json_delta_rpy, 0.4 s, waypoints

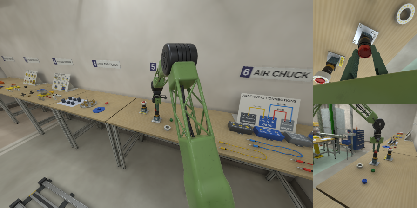R 893 121 121, 0 0 -100, -97 -26 0, 32. Base. Camera 31 188 639, 88 -6 -46, -7 -100 0

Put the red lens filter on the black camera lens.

{"arm": {"position": {"x": -0.5, "y": -0.1, "z": -1.0}, "rotation": {"roll": 0.5, "pitch": 0.2, "yaw": -37.4}, "grip": 0.21}, "base": {"forward": 0.1, "left": 0.1, "turn_left": 0.0}}
